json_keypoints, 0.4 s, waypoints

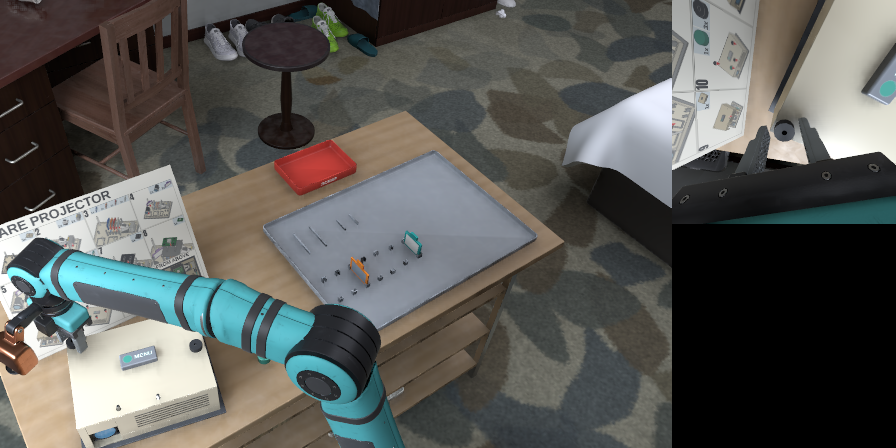R 775 158 115, -1 0 -100, -100 -7 1, 40. Camera -11 498 1216, 35 -60 -72, -83 -55 6
{"arm": {"points": [775.7, 158.1, 234.7, 804.7, 159.9, 114.5, 745.0, 155.8, 114.9]}}

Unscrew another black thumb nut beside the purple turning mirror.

{"arm": {"points": [774.8, 157.5, 234.7, 788.1, 149.4, 114.7, 760.6, 165.4, 114.8]}}
